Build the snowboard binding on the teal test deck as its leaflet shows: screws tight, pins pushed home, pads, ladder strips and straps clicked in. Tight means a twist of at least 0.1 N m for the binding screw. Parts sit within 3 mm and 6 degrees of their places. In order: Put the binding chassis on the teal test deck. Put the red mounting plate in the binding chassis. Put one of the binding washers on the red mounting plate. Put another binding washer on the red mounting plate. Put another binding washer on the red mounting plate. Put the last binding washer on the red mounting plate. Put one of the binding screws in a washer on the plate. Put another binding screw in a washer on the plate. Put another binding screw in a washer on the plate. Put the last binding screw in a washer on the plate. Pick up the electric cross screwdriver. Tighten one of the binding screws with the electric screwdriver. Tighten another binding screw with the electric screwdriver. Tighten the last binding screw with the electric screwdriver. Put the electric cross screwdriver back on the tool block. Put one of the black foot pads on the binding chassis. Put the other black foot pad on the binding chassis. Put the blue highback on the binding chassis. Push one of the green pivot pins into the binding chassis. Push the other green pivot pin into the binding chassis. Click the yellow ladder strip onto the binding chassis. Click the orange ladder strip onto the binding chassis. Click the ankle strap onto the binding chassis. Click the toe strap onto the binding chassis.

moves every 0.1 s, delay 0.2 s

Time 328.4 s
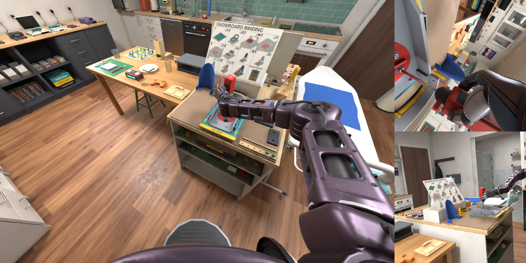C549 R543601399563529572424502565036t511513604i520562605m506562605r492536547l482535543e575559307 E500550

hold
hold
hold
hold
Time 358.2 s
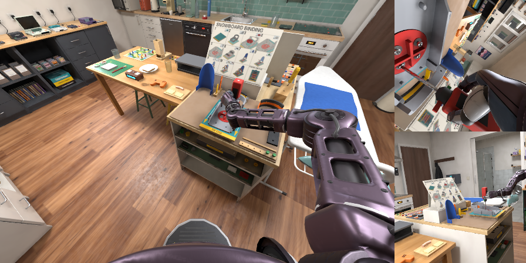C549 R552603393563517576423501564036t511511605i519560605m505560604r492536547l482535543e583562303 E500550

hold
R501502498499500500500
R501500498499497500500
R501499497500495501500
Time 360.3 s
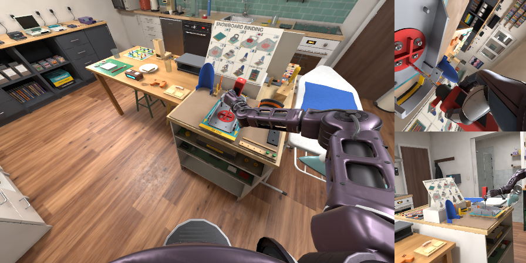C549 R552600392549518585413501550036t517512605i519562605m505560605r492536547l482535543e590559298 E500550

Rt498529492m500488496
hold
R499499498t497529492i500486497
hold
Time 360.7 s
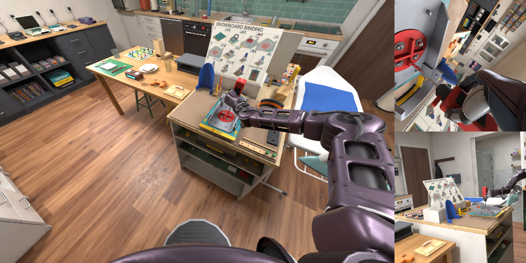C549 R552601391546517587411501546036t517513605i519562605m505560605r492536547l482535543e591560297 E500550

R498494499
R497487499t497528492
R489487497500504500500
R479492495500510500500e482492513
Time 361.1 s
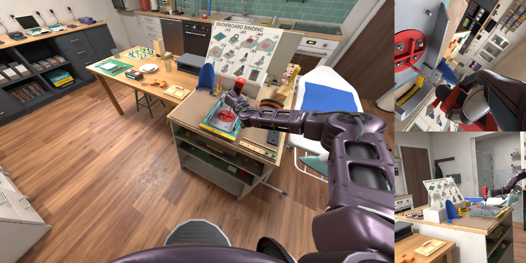C549 R552600391546518587411501546036t515513605i520562605m505561605r492536547l482535543e591559297 E500550

R472495495500513500500e475496517
R470497495500513500500e472500517
R477500495500511500500e476503513
R485500496501507500500e482502509
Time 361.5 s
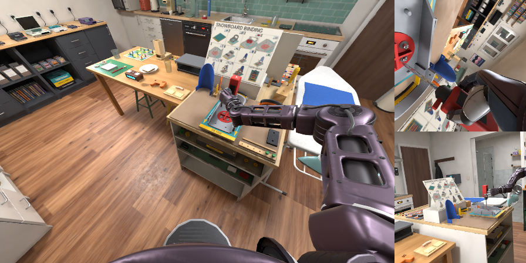C549 R545597390555518581417501556036t513513605i521562605m505561605r492536547l482535543e585557302 E500550

R492501497501504500500
R496500498
R498499498500500500500
hold
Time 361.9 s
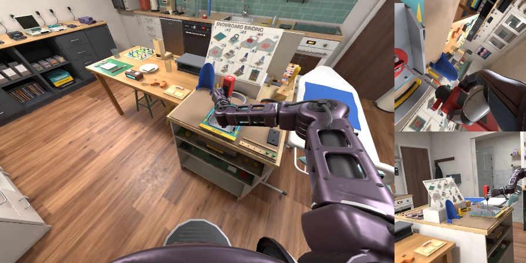C549 R539597389564518574424501565036t513513604i521562605m505561605r492536547l482535543e577557306 E500550

hold
R500501498
R501503496
R501503497
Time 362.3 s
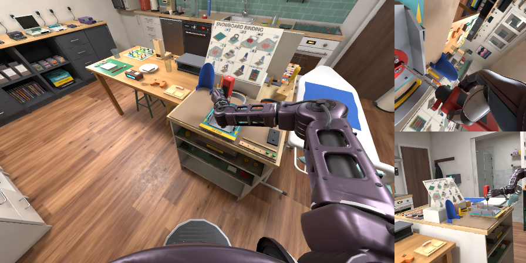C549 R538597389564518574424501565036t513513604i521562605m505561605r492536547l482535543e577557306 E500550

R500502500
R500501502
R499501502
R499500501
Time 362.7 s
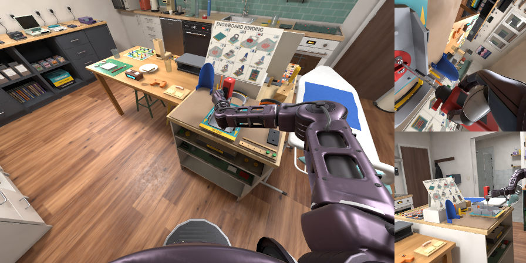C549 R539599389564518574424500565036t513513604i521562605m505561605r492536547l482535543e577559306 E500550

R499500501
hold
hold
R499500499
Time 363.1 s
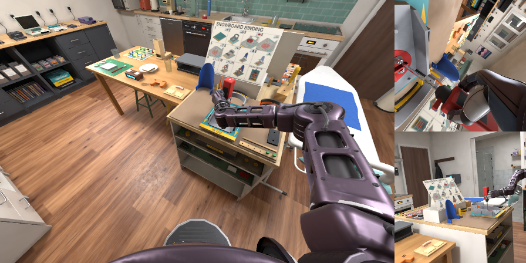C549 R539600390564518574424501565036t513513604i521562605m505561605r492536547l482535543e577559306 E500550

R499502499
hold
Rt502528493i498487497
hold
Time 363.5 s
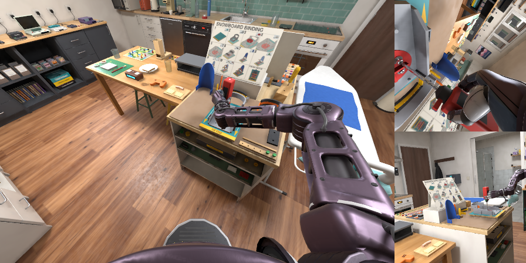C549 R539600390564518574424500565036t512513604i520562605m505562605r492536547l482535543e576560306 E500550

R499501499
hold
hold
R499501498
R499502498
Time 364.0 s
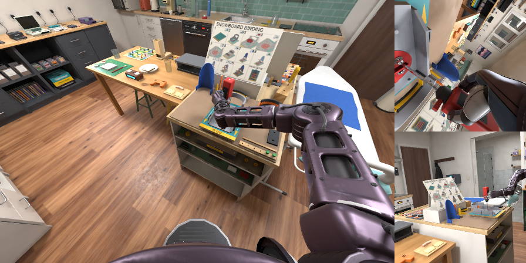C549 R539600390564518574424500565036t512513604i520562605m505562605r492536547l482535543e576560306 E500550

R500504499
R499505499
R499505499t505529492m500486495
R500505500
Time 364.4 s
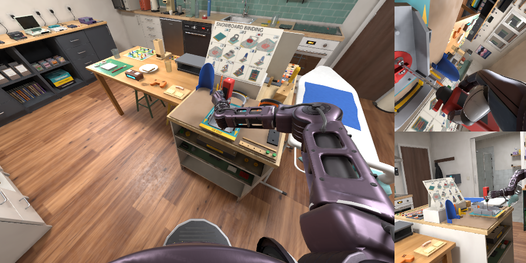C549 R539601390564517575424500565036t511513604i520562605m505562605r492536547l482535543e576560306 E500550

R500505500
hold
hold
hold
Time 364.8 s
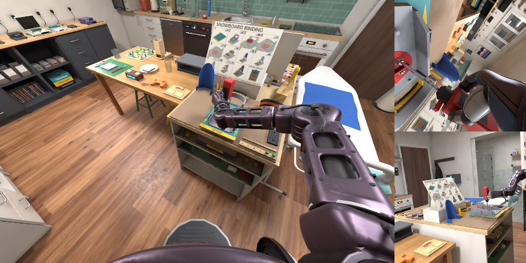C549 R539601390564517575424500565036t511513604i519562605m504562605r492536547l482535543e576561307 E500550

hold
R500505500
Rt507528493
R499505499
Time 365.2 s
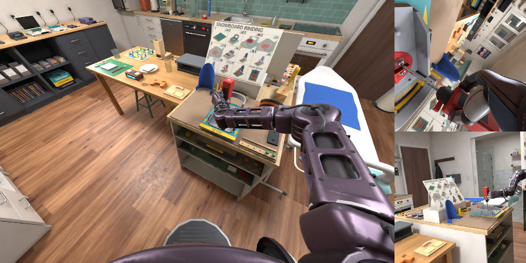C549 R539601390564517575424500565036t510513604i519562605m504562605r492536547l482535543e576561307 E500550

hold
hold
hold
hold
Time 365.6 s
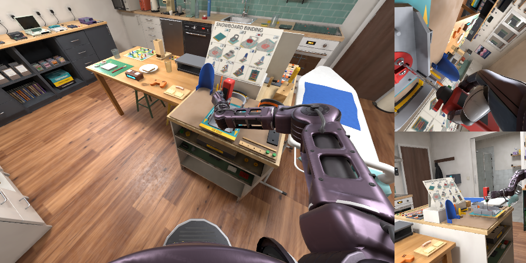C549 R539601390564517575424500565036t511513604i519562605m504562605r492536547l482535543e576561307 E500550

R500505500
hold
hold
hold
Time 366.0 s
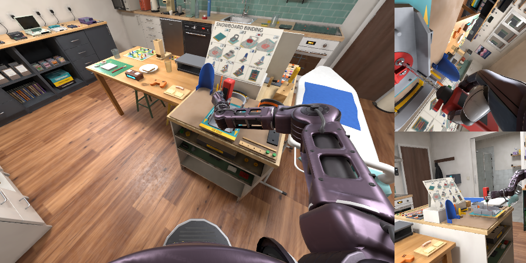C549 R539601390564517575424500565036t512513604i519562605m504562605r492536547l482535543e576561307 E500550

R499506500
hold
R499505499t508529492
hold
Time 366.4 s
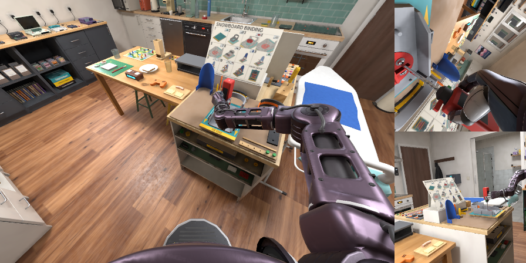C549 R540602390564517575424500565036t511513604i519562605m504562605r492536547l482535543e576561307 E500550

hold
hold
hold
hold
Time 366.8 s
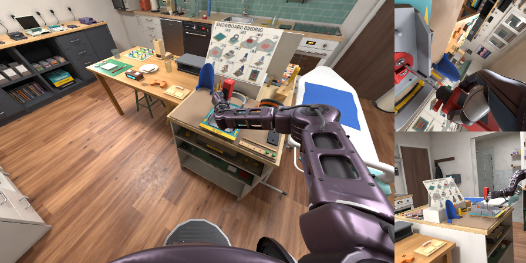C549 R539602390564517575424500565036t512513604i519562605m504561605r492536547l482535543e576561307 E500550

R499503500
hold
hold
hold
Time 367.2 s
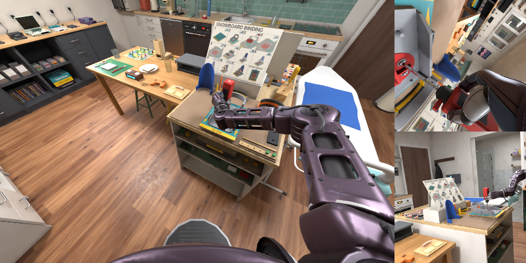C549 R539602390564517575424500565036t513513605i520561605m505561605r492536547l482535543e576561306 E500550

R499504500
hold
R499504500t506530492m500489497
hold
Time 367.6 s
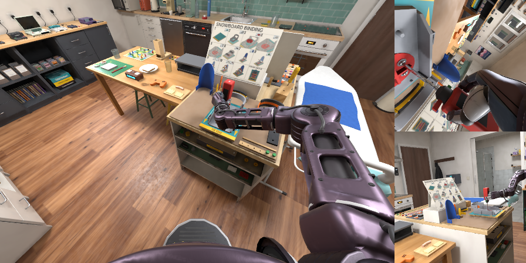C549 R539602390564517575424500565036t512511605i520560605m505560604r492536547l482535543e576561307 E500550

hold
R500501501499498500500
R500499500499495500500
R501498500500494500500i499491498m500491499
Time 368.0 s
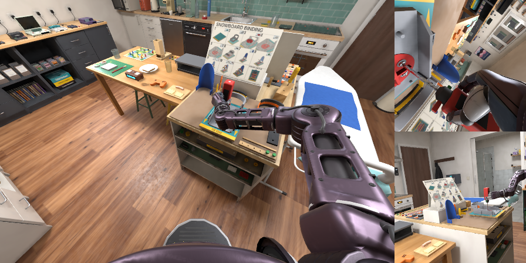C549 R539602390563517576423500564037t512510605i519559604m505559603r492536547l482535543e577561306 E500550

R500498500500493500500
R500498500500493500500
R500498499500493500500t504532491i499489497m500489497
R499497499e503496499
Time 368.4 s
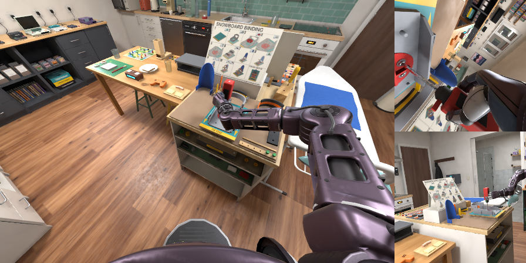C549 R539602390553518583416501554037t514511605i520560605m505560605r492536547l482535543e582560303 E500550

R498495499t503530492m499487496
R498495499
R499494498
R499494498
